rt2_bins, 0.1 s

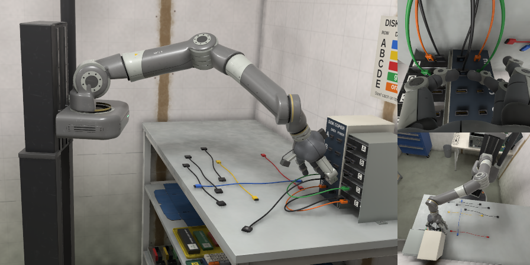R 834 -181 95, 55 23 -80, -31 95 6, 16, tips 0 -22 158, 30 94 176, 0 18 160, -30 96 176. Base. Camera 432 -1663 613, 0 97 -26, 100 1 5

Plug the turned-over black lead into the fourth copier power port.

0 128 128 128 127 129 129 253 128 128 128 128 128 128 128 128 128 128 128 128 128 128 128
